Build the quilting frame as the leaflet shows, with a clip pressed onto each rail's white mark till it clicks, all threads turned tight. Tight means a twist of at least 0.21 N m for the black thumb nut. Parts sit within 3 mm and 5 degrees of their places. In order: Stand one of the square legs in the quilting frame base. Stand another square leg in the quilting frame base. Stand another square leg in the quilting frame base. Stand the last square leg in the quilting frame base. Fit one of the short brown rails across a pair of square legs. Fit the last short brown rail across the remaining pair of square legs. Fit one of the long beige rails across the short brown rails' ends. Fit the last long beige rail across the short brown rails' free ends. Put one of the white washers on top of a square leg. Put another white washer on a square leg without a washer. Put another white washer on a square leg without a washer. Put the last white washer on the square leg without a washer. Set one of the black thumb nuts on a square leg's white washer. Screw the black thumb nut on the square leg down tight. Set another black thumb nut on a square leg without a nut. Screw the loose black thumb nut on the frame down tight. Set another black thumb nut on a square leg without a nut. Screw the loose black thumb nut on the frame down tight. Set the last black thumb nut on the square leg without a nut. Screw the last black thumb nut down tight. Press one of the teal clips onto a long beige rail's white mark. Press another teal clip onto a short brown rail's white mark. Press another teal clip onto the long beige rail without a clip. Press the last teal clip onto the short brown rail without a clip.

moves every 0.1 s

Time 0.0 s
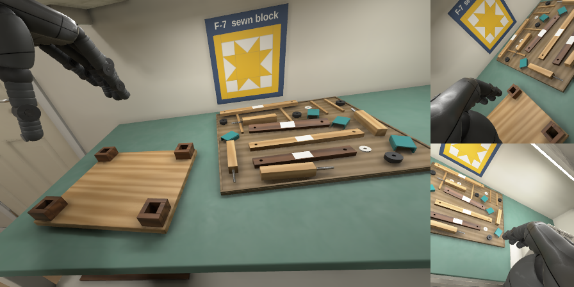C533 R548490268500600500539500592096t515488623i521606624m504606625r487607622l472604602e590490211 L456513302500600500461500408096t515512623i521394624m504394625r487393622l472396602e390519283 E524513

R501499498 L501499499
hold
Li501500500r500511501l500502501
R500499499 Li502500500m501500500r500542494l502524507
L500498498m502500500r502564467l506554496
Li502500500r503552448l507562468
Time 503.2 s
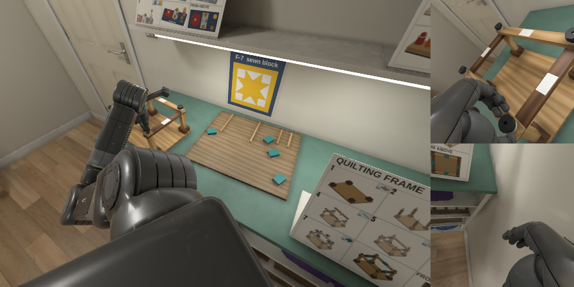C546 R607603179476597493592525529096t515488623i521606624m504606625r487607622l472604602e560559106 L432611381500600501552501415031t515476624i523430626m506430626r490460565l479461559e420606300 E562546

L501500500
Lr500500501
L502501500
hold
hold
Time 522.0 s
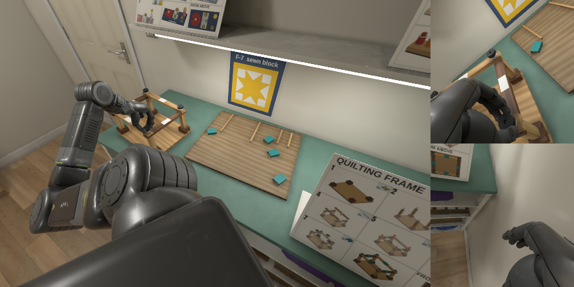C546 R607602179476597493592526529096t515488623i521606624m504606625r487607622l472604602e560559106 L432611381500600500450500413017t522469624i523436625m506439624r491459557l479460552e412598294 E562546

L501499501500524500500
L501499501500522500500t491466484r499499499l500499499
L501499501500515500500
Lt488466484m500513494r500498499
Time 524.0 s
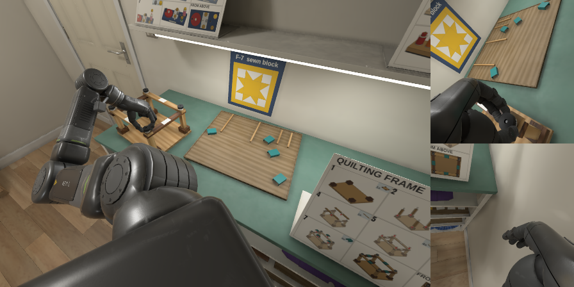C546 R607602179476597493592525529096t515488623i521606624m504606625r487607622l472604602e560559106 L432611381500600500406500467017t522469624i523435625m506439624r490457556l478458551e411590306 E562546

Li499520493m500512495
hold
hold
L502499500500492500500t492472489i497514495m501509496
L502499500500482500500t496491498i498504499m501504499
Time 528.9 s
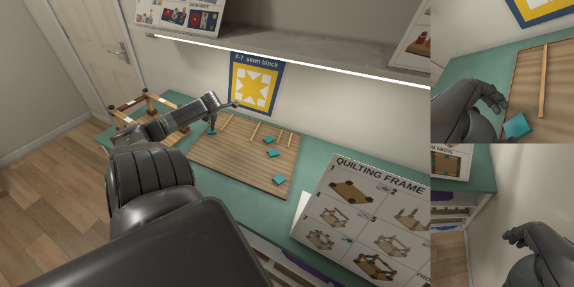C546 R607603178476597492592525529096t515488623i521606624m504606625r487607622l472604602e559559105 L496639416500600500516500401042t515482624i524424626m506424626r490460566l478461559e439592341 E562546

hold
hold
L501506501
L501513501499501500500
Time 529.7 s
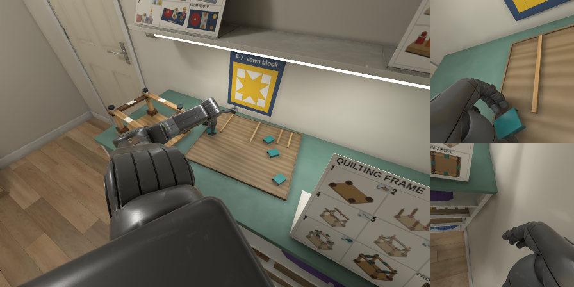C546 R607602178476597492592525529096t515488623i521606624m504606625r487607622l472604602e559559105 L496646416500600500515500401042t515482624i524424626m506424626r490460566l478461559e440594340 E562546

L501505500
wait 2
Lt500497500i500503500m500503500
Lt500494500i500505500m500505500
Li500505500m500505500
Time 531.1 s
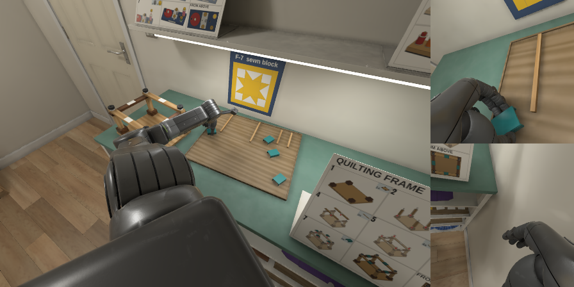C546 R607603178476597492592525529096t515488623i521606624m504606625r487607622l472604602e559559105 L496648416500600500515500401028t515474624i523431625m506431625r490460563l479461557e441595339 E562546

L501492500i499509498r500500497l501500498
L501484500m499509497l501500498
L501474500500501501500r500500497l500500498
L499467497500503501500l500500498
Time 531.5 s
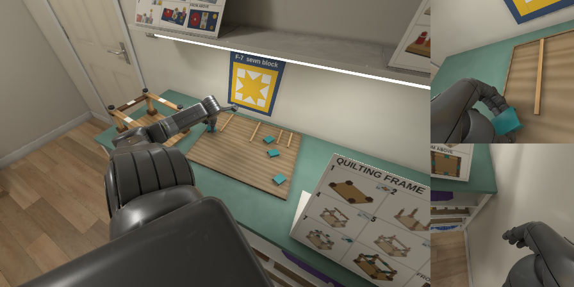C546 R607602178476597492592525529096t515488623i521606624m504606625r487607622l472604602e559559105 L496642416500600500515500401028t515474624i523431625m506432625r490460560l479461555e440593340 E562546

L493458492501506500500
L487452486501508500500r500499498l500499498
L480452480501510500500
L474456476501511500500
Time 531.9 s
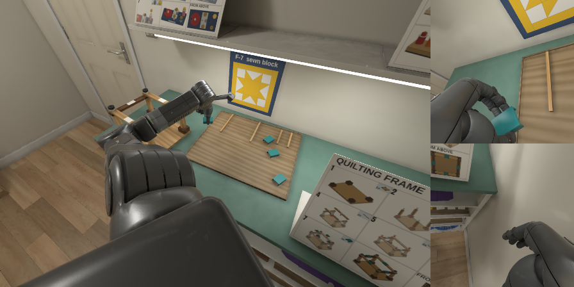C546 R607603178476597492592526529096t515488623i521606624m504606625r487607622l472604602e559559105 L492627412500600501507501400028t515474624i523431625m506432625r490460558l479460553e432590336 E562546

L466461474501512501500r499499498l500499499
L460466474501512501500e474507466
L456473475501513500500e475507462
L452477476501514500500r500498499l500499499
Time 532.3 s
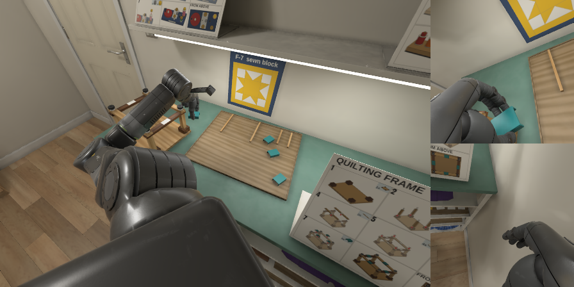C546 R607603178476597493592526529096t515488623i521606624m504606625r487607622l472604602e559559105 L476610401500600504487504401028t515474624i523431625m506432625r490459556l478459551e422593323 E562546

L449481479502514500500
L447485483502514500500
L446489487501513500500
L444492491501513500500
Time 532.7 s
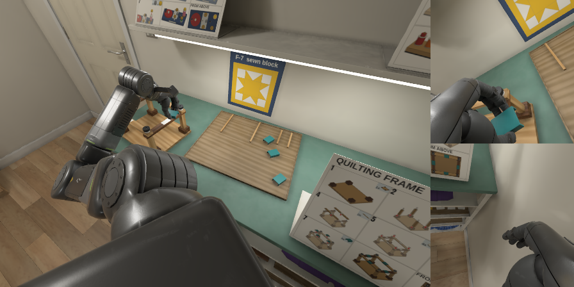C546 R607603179476597493592526529096t515488623i521606624m504606625r487607622l472604602e560559106 L454604394502600507468507405028t515474624i523431625m506432625r490457556l478458551e415595309 E562546

L444496495501513500500
L442498499501513499500
L443501503502512499500
L443504507502511500500e501499506
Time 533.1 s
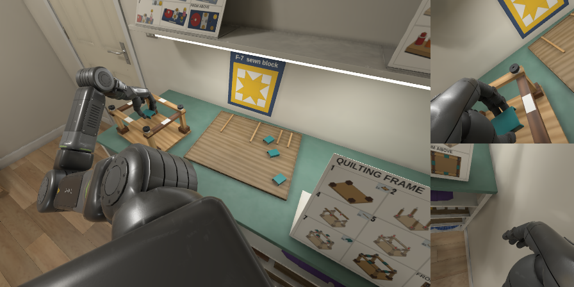C546 R607603179476597493592526529096t515488623i521606624m504606625r487607622l472604602e560559106 L431603394505600508452510413028t515474624i523431625m506432625r490457556l478458551e412594303 E562546

L447509511501510500500e503497515
L452512513501509500500
L463514512501507501500
L476515509501505501500
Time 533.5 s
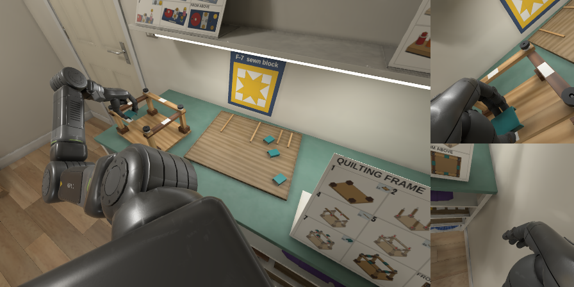C546 R607602179476597492592526529096t515488623i521606624m504606625r487607622l472604602e560559106 L411607398507599509442511420028t515474624i523431625m506432625r490457556l478458551e413591309 E562546

L488509505
L497503501
L501499500500500501500
hold
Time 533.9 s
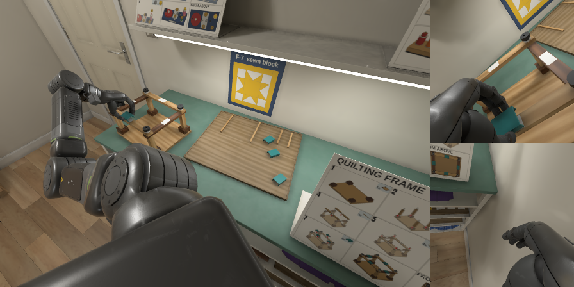C546 R607602179476597492592525529096t515488623i521606624m504606625r487607622l472604602e560559106 L408610399507599509440512421028t515474624i523431625m506432625r490457556l478458551e413590310 E562546

hold
L502502499500501500500
L501505499499503499500
L501507499
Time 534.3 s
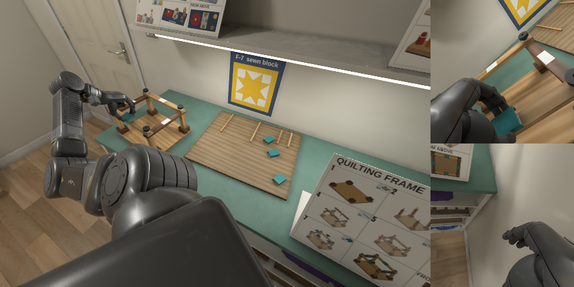C546 R607602179476597492592525529096t515488623i521606624m504606625r487607622l472604602e560559106 L408611399507599509439511422028t515474624i523431625m506432625r490457556l478458551e413590311 E562546

L501507500
L501506500
L501505500
L502502500
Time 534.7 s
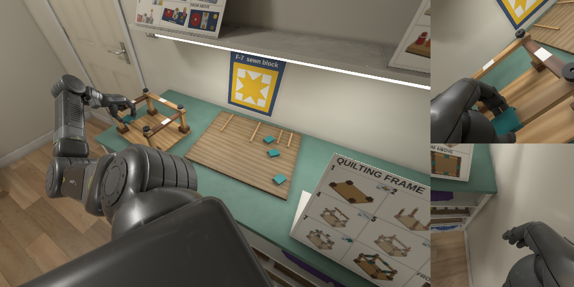C546 R607602179476597492592525529096t515488623i521606624m504606625r487607622l472604602e560559106 L408614399508599508438511422028t515474624i523431625m506432625r490457556l478458551e413591311 E562546

hold
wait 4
L502498499
hold
hold
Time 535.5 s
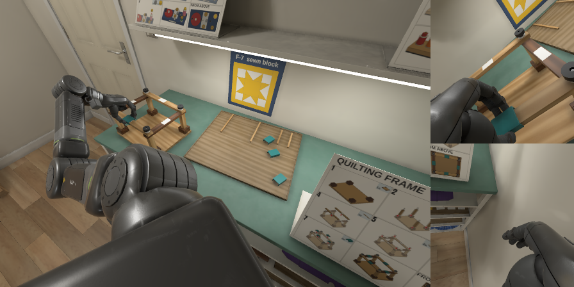C546 R607602179476597492592525529096t515488623i521606624m504606625r487607622l472604602e560559106 L408615399507599508438511422028t515474624i523431625m506432625r490457556l478458551e414591310 E562546

hold
hold
hold
hold
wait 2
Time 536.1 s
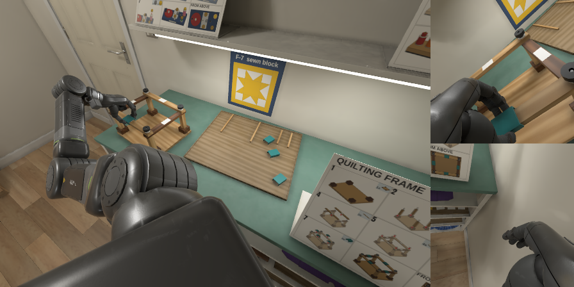C546 R607602179476597492592525529096t515488623i521606624m504606625r487607622l472604602e560559106 L408614399508599508438511422028t515474624i523431625m506432625r490457556l478458551e413591311 E562546

L502500501499500502500t501477493i499513497m500512496
L502502502497500504500t502471490i499516496m500515495
L503504502496500505500t502470489i498516495
L503505501496500505500t503469489i498516495
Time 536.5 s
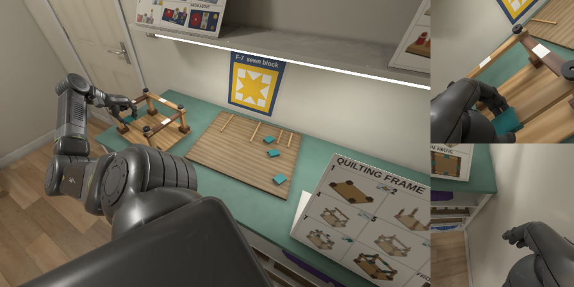C546 R607603179476597493592525529096t515488623i521606624m504606625r487607622l472604602e560559106 L408615400503600504438505422027t515474624i523433625m506432625r490457556l478458551e413590312 E562546

L502506500498500504500m499515494
L502509500
L501511500
L501513500
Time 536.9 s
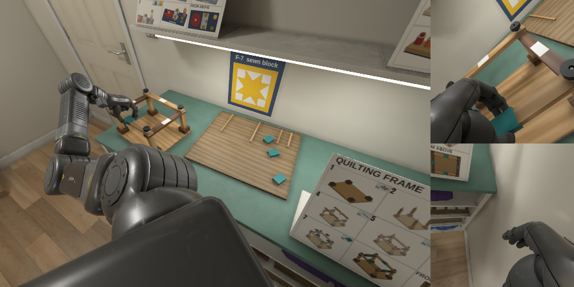C546 R607603179476597493592526529096t515488623i521606624m504606625r487607622l472604602e560559107 L408616400500600504438503422026t514475624i523433625m506433625r490457556l478458551e413590312 E562546

L500514500
L500515500
hold
hold
hold
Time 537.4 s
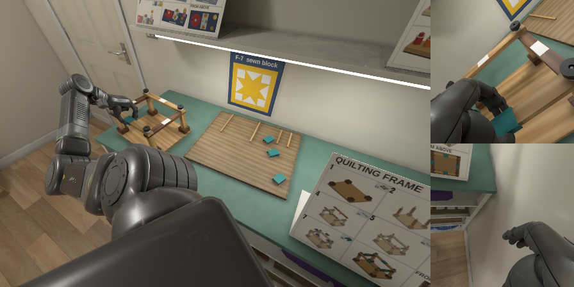C546 R607603179475597493592526529096t515488623i521606624m504606625r487607622l472604602e560559107 L408616401500600505438504422026t514475624i523434625m506433624r490457556l478458551e413590313 E562546

L500510500
L500505500
L500501500
L501497500
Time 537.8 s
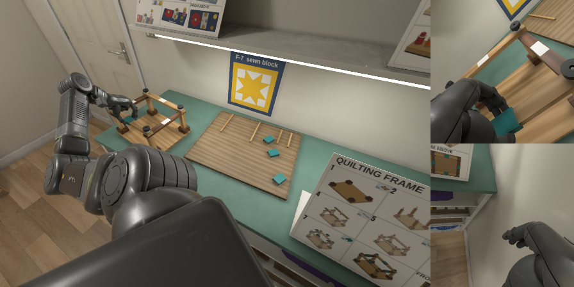C546 R607603179476597492592526529096t515488623i521606624m504606625r487607622l472604602e560559106 L408616400500600503438502422027t514475624i523433625m506433625r490457556l478458551e413590312 E562546

L501494499
L501492499
hold
hold
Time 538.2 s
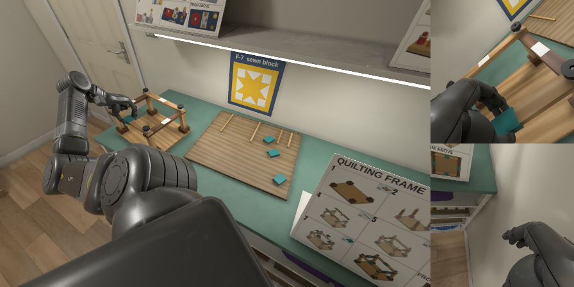C546 R607602178476597492592525529096t515488623i521606624m504606625r487607622l472604602e560559105 L408615399500600503438502422027t514474624i523433625m506433625r490457556l478458551e413589311 E562546

hold
L502495499
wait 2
L501497499
L501498499
L501499499
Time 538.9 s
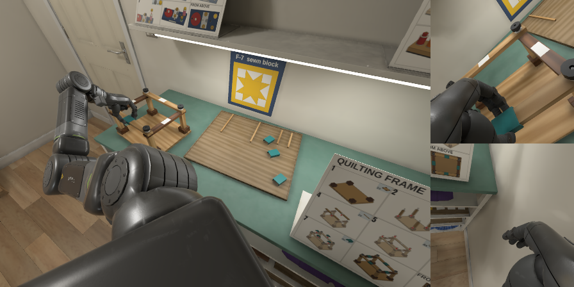C546 R607602178476597492592525529096t515488623i521606624m504606625r487607622l472604602e560559105 L408615399500600503437503422027t515474624i523433625m506433625r490457556l478458551e413589311 E562546

L501500499
Lm500516493
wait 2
Lt501484496i499508498m499508497
Lt499500500i499500500m499500500
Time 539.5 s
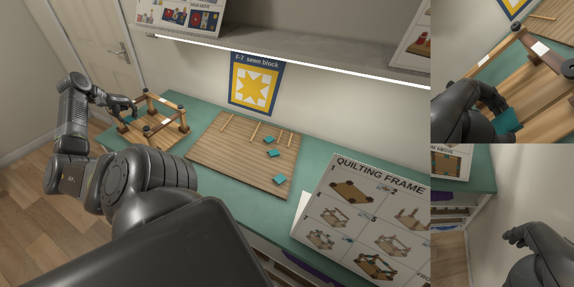C546 R607602178476597492592526529096t515488623i521606624m504606625r487607622l472604602e560559106 L408615399500600503437503422027t515475624i523433625m507433625r490457556l478458551e413589311 E562546

L502499499t500501500i500499500m499499500
Lt500501500i500498500m500498500
Lt500501500i500498500m500498500
Lt500502500i500497500m500497500
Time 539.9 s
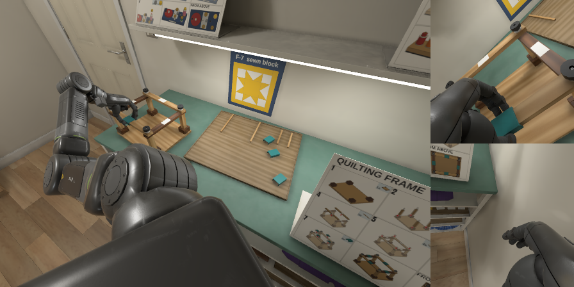C546 R607602179476597492592525529096t515488623i521606624m504606625r487607622l472604602e560559106 L408615399500600503437503422032t514477625i523430626m506430626r490457556l478458551e413590311 E562546

Lt501508499i500493500m500493500r500502504l500502503
Lt501506500i500495500m500495500r500501504l500501503
Lt501503500r500502507l501502506
Ll501501503
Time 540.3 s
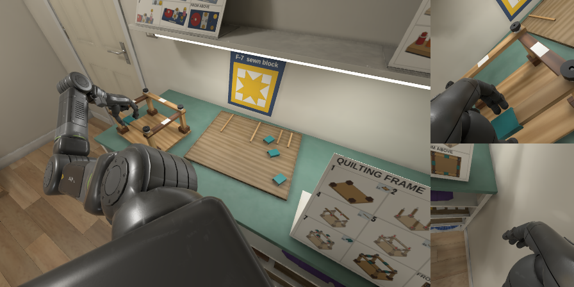C546 R607602179476597492592526529096t515488623i521606624m504606625r487607622l472604602e560559106 L408615399500600503437503422044t515483625i523424626m506424626r490459561l478460555e413590311 E562546

L501494500t500499500r500500504
L501484500r500500502l500500502
L509476500502498499500r500500502
L522473499505496496500
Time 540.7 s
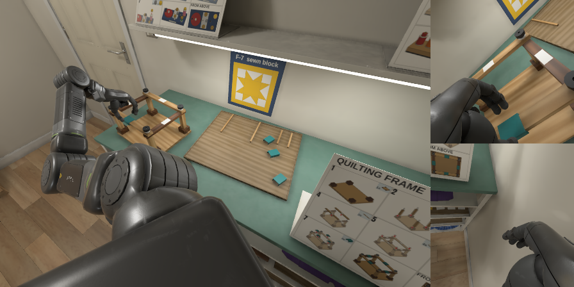C546 R607602179476597492592525529096t515488623i521606624m504606625r487607622l472604602e560559106 L410609399501600505439505421043t515482624i523424626m506424626r490459565l478460558e412588312 E562546

L537476499507494494500r500500502l500500502
L548481499509492494500
L555487499509491494500
L557490499509490494500l501501501
